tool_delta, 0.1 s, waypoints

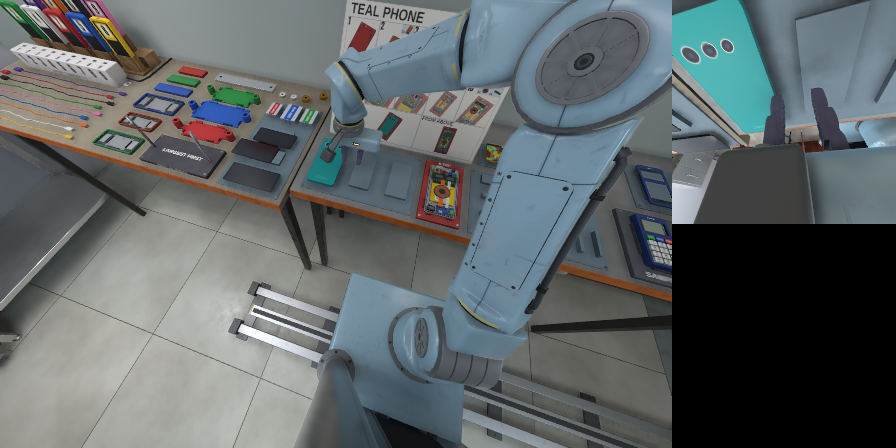R 28 442 427, 0 100 -1, 95 0 -30, 27. Base. Camera 1310, 0 89 46, 100 0 0

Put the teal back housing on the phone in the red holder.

R500501510
